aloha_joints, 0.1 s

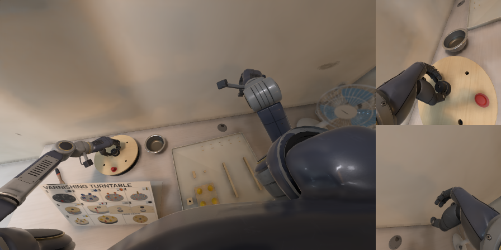R joints 74 46 -65 135 7 -100 44, 433 -365 422, 35 -24 -91, 74 -52 42, 36, tips 15 21 124, 23 72 125, 7 72 125, -10 40 66, -22 39 59. L joints 68 65 -112 68 113 -41 -71, 483 307 96, 0 0 -100, -57 82 0, 35, tips 15 -22 125, 23 -71 125, 6 -72 125, -10 -40 66, -22 -39 60. Torso joints 688. Base. Head -17 57. Camera 100 -21 786, 52 -16 -84, -30 -95 0
[1.182, 1.138, -1.954, 1.189, 1.973, -0.723, -1.247, 0.36, 0.015, -0.022, 0.125, 0.023, -0.071, 0.125, 0.006, -0.072, 0.125, -0.010, -0.040, 0.066, -0.022, -0.039, 0.060, 1.294, 0.808, -1.129, 2.349, 0.120, -1.745, 0.769, 0.37, 0.015, 0.021, 0.124, 0.023, 0.072, 0.125, 0.007, 0.072, 0.125, -0.010, 0.040, 0.066, -0.022, 0.039, 0.059, 0.688, 0.000, 0.000, 0.000, -0.305, 0.996]

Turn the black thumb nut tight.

[1.189, 1.140, -1.954, 1.194, 1.973, -0.725, -1.249, 0.27, 0.015, -0.027, 0.125, 0.023, -0.067, 0.125, 0.006, -0.067, 0.125, -0.010, -0.040, 0.066, -0.021, -0.039, 0.059, 1.294, 0.808, -1.128, 2.349, 0.120, -1.745, 0.769, 0.37, 0.015, 0.021, 0.124, 0.023, 0.072, 0.125, 0.007, 0.072, 0.125, -0.010, 0.040, 0.065, -0.021, 0.039, 0.059, 0.688, 0.000, 0.000, 0.000, -0.304, 0.995]
